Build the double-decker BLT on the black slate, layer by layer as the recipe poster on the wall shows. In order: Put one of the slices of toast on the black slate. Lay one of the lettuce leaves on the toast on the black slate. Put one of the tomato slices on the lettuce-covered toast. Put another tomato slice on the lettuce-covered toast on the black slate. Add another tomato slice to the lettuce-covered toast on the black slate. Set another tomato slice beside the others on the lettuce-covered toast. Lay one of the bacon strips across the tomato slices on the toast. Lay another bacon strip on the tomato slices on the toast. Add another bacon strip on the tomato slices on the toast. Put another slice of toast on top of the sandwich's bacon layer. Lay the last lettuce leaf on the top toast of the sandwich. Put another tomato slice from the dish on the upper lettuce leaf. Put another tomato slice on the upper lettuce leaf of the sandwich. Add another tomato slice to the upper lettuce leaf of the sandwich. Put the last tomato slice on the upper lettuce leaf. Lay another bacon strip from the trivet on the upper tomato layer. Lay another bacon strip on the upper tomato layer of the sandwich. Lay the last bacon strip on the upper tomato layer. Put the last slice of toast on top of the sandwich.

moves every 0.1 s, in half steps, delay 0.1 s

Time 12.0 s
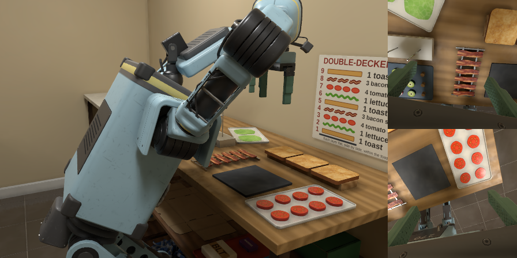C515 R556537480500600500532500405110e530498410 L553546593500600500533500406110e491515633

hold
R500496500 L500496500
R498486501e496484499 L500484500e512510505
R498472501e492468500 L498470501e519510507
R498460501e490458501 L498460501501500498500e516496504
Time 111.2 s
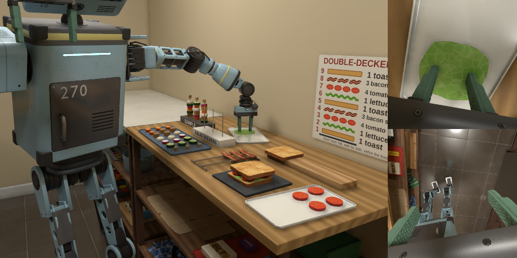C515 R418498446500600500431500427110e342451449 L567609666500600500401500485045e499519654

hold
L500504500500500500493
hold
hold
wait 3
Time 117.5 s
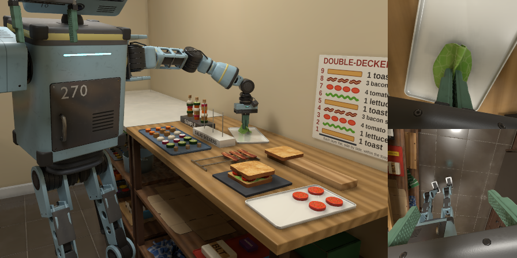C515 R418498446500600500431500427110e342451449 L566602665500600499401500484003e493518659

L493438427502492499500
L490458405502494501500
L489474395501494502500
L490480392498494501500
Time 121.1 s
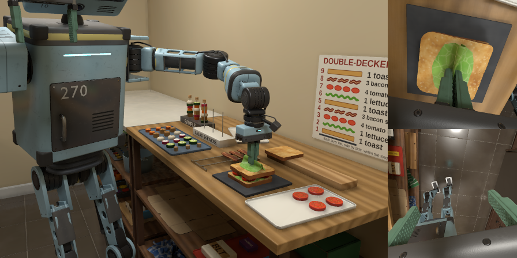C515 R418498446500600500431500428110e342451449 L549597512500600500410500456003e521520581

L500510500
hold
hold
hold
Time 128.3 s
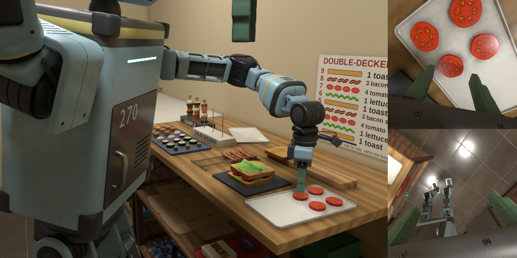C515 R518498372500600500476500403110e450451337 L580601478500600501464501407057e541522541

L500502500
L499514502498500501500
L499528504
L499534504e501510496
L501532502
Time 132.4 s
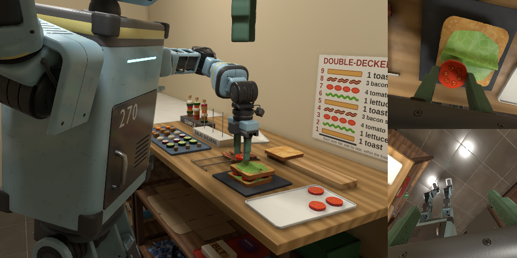C515 R518498372500600500476500403110e450451337 L541592515500600500544500410042e508516583

L500524500
L500522500
L501516502
L501508502500500500511
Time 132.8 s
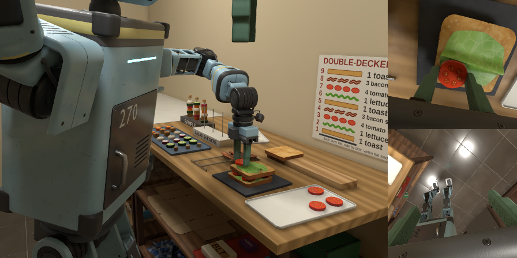C515 R518498372500600500476500403110e450451337 L541597516500600500544500410042e509517582

L500504500
hold
hold
hold
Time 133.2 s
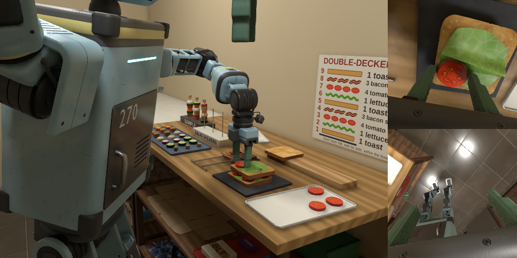C515 R518498372500600500476500403110e450451337 L541598516500600500544500410053e509517582

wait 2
L501476498500498500500
L508456491500496500504
L529464466500494500500
L553484440500492500500
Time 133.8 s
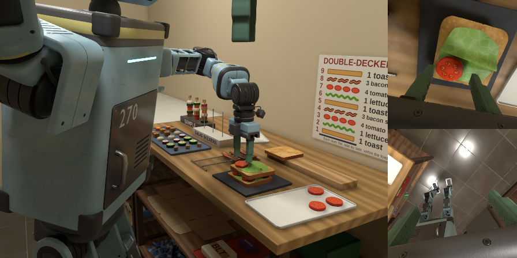C515 R518498372500600500476500403110e450451337 L542592514500600500546499411057e509516582

L566498428501492502500
L567504423501492502500e578496426
L565508424500492500500e569496425
L565508426499492498500
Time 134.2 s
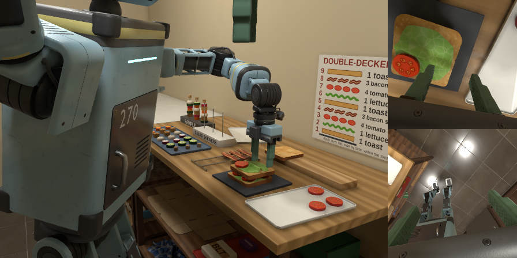C515 R518498372500600500476500403110e450451337 L558592496499600500552500415057e528515564

L565510426499494498500
L566514428500494500500
L566514428500492500500
L563516427499492498500
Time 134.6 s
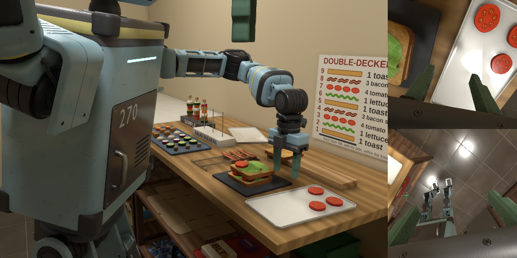C515 R518498372500600500476500403110e450451337 L573594479499600500557501418057e539518546

L562520429499492498500e532514411
L559524434500492500500e525514411
L547526448499492498500
L529526466499494498500
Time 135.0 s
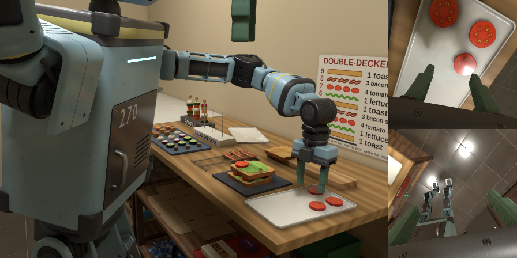C515 R518498371500600500476500403110e450451337 L584599465499600500562501421057e544522528

L514516485
L504506499
hold
hold
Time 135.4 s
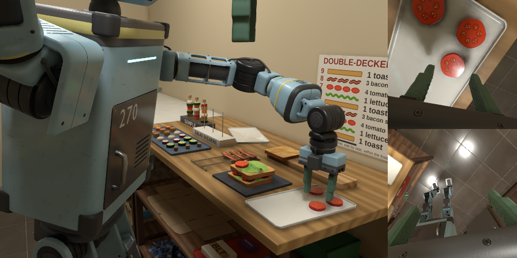C515 R518498372500600500476500403110e450451337 L586601463500600500563500422057e545524525

L502516499
L502530499
L500536500
L502532499
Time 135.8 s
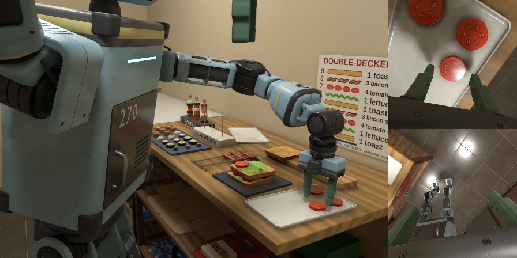C515 R518498372500600500476500403110e450451337 L587606463500600500563500422057e544527523

L502524499
L500514500
hold
hold
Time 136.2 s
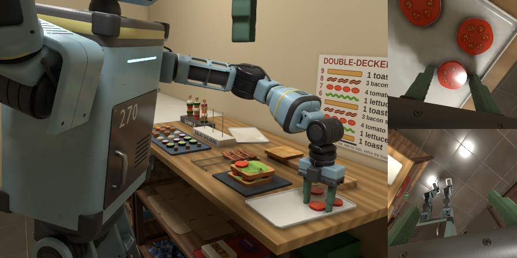C515 R518498372500600500476500403110e450451337 L587610463500600500563500422057e544529523

L500500500500500500482
hold
hold
hold
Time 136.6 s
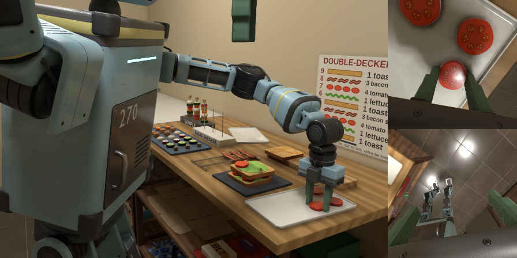C515 R518498372500600500476500403110e450451337 L587610463500600500563500422041e544529523

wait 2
L495474506500502500500
L489450518500506500500
L472444546499508498500e493458567
L453454573500510500500
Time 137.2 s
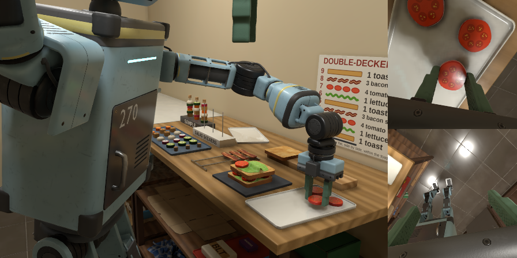C515 R518498371500600500476500403110e450451337 L585603466500600500560500420041e544523531

L447460587500510500500
L444468592500510500500
L442472593501510502500
L442476593501510502500
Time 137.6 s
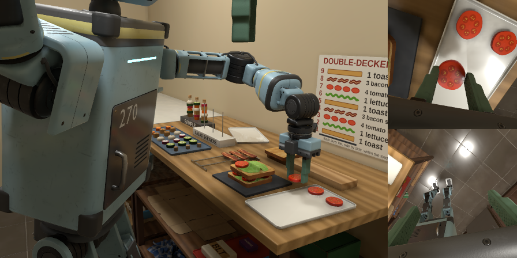C515 R518498372500600500476500403110e450451337 L573595485501600500554499416041e536518553

L442478591501510502500e441480589
L445484588501510502500
L455494572500512500500
L468504553500510500500
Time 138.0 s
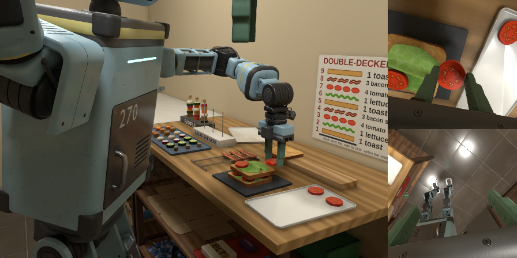C515 R518498372500600500476500403110e450451337 L563591502501600500548499412041e525515568

L483506528
L496502507501502502500
hold
hold
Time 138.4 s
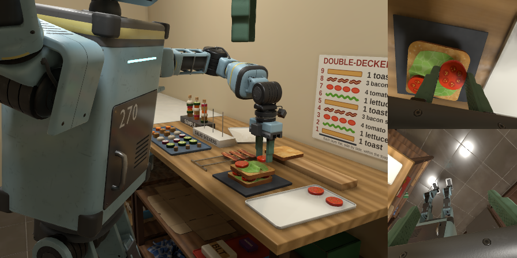C515 R518498372500600500476500403110e450451337 L558591510500600499544499410041e519515574

L500512500
L500522500
L500526500502500501500
L501522498
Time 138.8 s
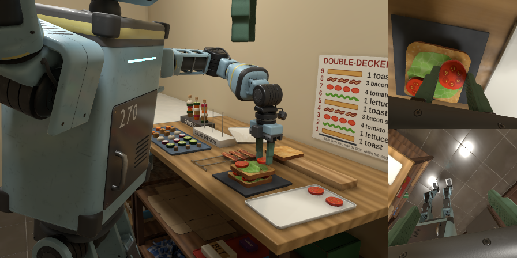C515 R518498372500600500476500403110e450451337 L558595510500600500544500410041e520517573

L501516498
L500510500499500498512
hold
hold
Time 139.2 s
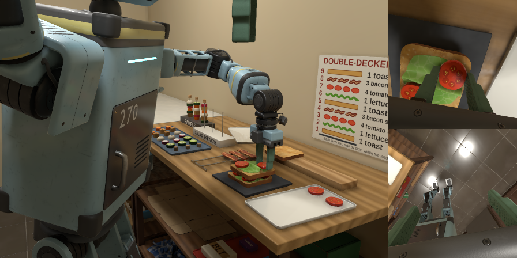C515 R518498372500600500476500403110e450451337 L559598509500600500544500410049e521518572

hold
hold
hold
L500478500500502500500
L504458499500508500504
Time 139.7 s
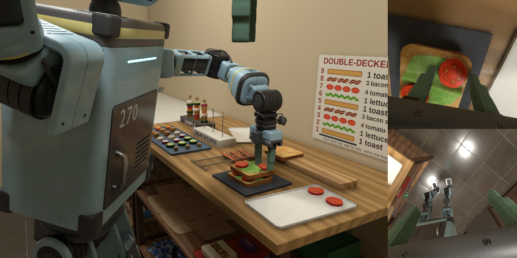C515 R518498372500600500476500403110e450451337 L559598509500600500544500410053e521518572

L521464487500520500500
L540482473501532502500e531488470
L556498464501536502500e542492454
L568506461500538500500e546498446
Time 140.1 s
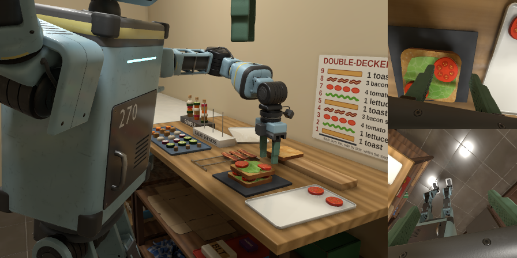C515 R518498372500600500476500403110e450451337 L565591505500600500527500404057e526515567

L571512458500538500500
L572514455500538500500
L572516455500538500500
L569522458500536500500
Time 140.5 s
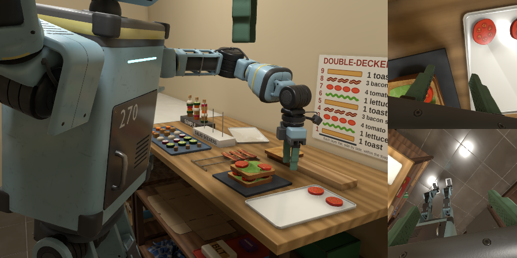C515 R518498372500600500476500403110e450451337 L580593496499600500498500400057e536517553

L564526462499536498500
L553528467499536498500
L535526479499530498500
L518522490500522500500
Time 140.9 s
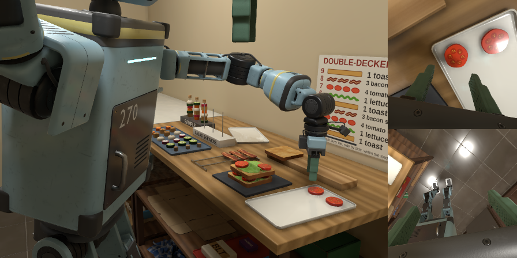C515 R518498372500600500476500403110e450451337 L593599488499600500472500404057e541522540

L506514498500512500500
hold
hold
hold
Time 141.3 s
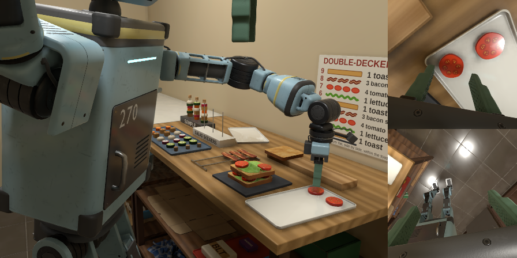C515 R518498372500600500476500403110e450451337 L594601487499600500464500407057e541523539

L500514500499500498500e501498498
L501528502
L499534502
L498532501
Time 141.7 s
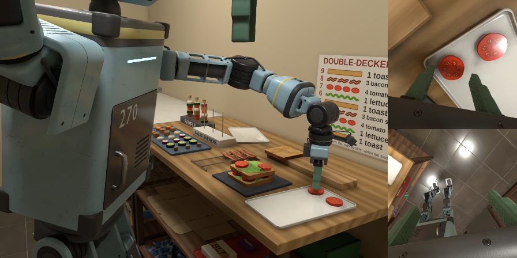C515 R518498372500600500476500403110e450451337 L594605488500600500464500407057e541524538

L499522498
L500512500
L500504500
hold
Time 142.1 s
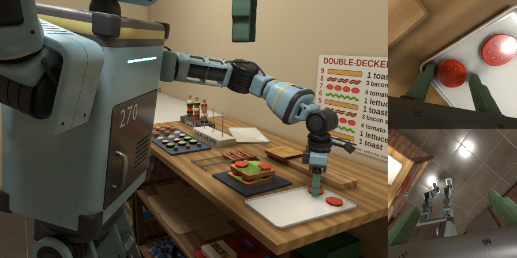C515 R518498372500600500476500403110e450451337 L594609488500600500464500407057e541526537

L500500500500502500483
hold
L500500500500500500500
hold
